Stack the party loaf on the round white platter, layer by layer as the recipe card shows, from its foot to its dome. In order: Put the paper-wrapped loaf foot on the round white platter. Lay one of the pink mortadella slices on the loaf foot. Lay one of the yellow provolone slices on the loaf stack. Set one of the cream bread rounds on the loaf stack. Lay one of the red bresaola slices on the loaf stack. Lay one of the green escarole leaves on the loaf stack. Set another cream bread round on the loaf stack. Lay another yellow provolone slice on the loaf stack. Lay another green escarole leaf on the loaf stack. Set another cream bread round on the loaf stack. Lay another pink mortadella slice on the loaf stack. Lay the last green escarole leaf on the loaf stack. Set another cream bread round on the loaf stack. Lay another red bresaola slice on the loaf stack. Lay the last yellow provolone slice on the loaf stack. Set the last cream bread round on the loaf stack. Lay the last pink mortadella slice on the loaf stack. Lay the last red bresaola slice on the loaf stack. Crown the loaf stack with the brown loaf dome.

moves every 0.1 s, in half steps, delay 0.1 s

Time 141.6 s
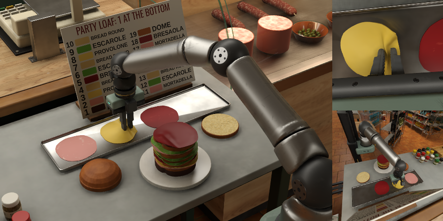C535 R464763603500600500584500554011e536674559

R501496502
R501496502500500500496
hold
R500498500
hold
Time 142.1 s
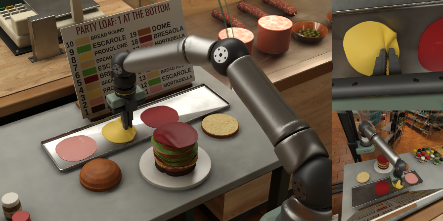C535 R464762603500600500584500554004e536673558

hold
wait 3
R499484498
R496468498
R491448494
R486434490
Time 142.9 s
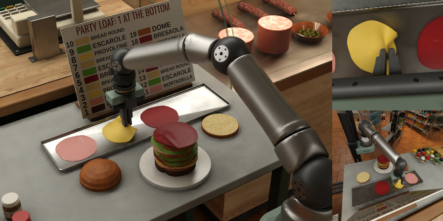C535 R463759603500600500584500554004e536671558

R486418490e500476486
R492408488
R518410483
R543418474
R565430471
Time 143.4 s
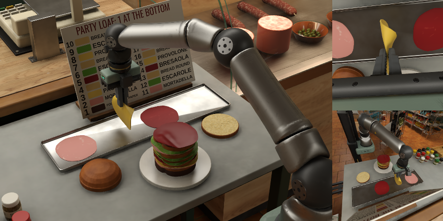C535 R462736600500600500584500554004e538662553

R571440466
R576444466e572432468
R579446466
R583452466
R585460462
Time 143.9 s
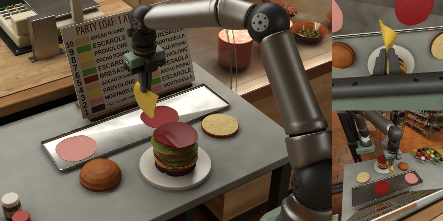C535 R482719591500600501584500554004e557641543

R589470460
R590480458e560452435
R590492461
R586502463
R574506467
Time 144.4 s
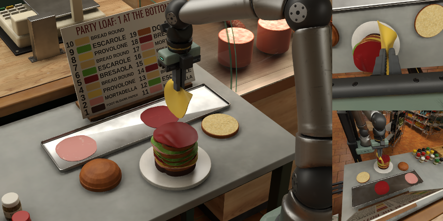C535 R507712580500600501584500554004e574626525

R563508472
R549508479
R535506484
R517504493
hold
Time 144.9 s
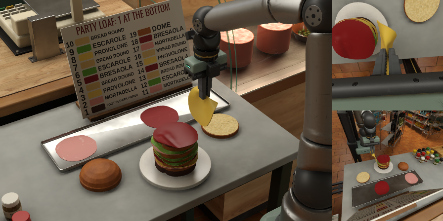C535 R523714572500600500584500554004e578620510

hold
hold
hold
hold
R499500498
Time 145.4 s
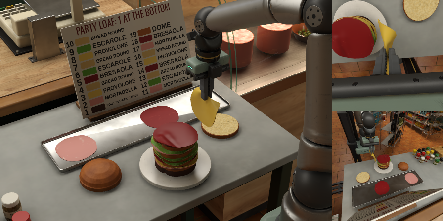C535 R523714573500600500584500554004e578620510

R486506490506500491500
R472514483512500482500
R463520477515500475500
R460520474516500474500e468512531
R457522471516500474500
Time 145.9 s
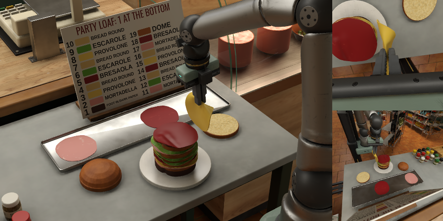C535 R518717569512599508584486553004e574621512

R455522473514500478500
R452528472509500484500
R453532469504500492500
R458534473
R465532477
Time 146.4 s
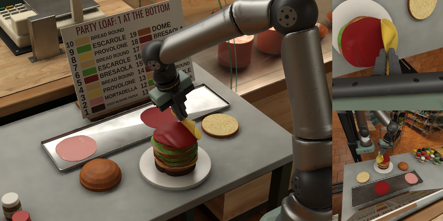C535 R505724561529594518579466550004e563626522

R474526484
R482518488500500500532e487512516
R487508492
R489502495
R494500494
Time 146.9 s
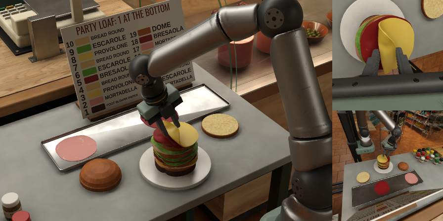C535 R498730557529594518579466550036e557630526

hold
hold
hold
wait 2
R497472502
R498450511499500503508
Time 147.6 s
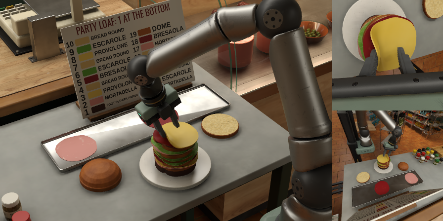C535 R498729556529594518579466550036e557629525

R522462540498500504500
R549486573496500505500e539494508
R560500589496500505500e543500517
R562508588497500507500e538504520
R559524583496500508500e533508528
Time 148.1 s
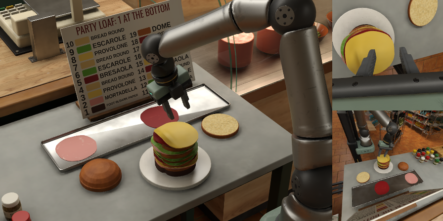C535 R508723573525596516581471551044e567628527

R555540578496500508500e529516539
R548560571496500508500e522524548
R543574560496500508500e519532553
R534582547497500507500e514536553
R527582537497500507500
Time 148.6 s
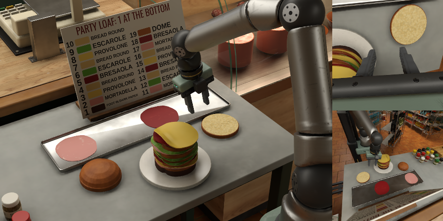C535 R520736591518598511583479552044e572633537

R518566527
R512548518499500503500
R503524508
R501506502
hold
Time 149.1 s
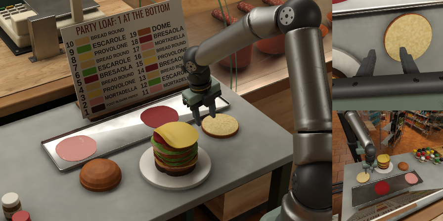C535 R525752598515598509583483553044e573640546

R500500500
R501502502
R505516504
R512530507
R512536507
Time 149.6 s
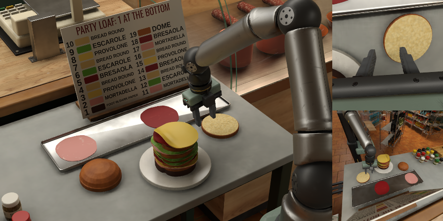C535 R526753598515598510583482553044e573641547

R509534506e502518521
R504530502
R504526502500500500490
R504516502
R506506506500500500482
